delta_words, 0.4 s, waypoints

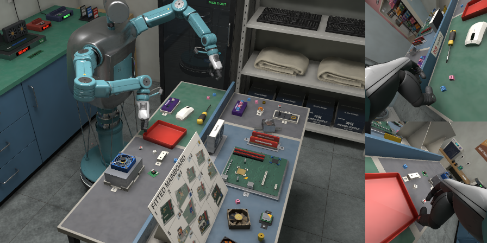R -164 1073 1451, 0 100 0, -1 0 -100, 11, tips 18 28 106, 18 66 108, 6 44 74. L 194 1043 1895, 0 100 0, -50 0 87, 14, tips 17 -27 107, 17 -68 108, 6 -44 74. Base. Camera 1987, 1 58 82, 100 -1 0

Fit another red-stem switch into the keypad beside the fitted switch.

R left 22 down 18 near 60 cw 11 close 1t500500500i500500499m500500500 L right 0 close 1t500500500i500500500m500500500 B500500500
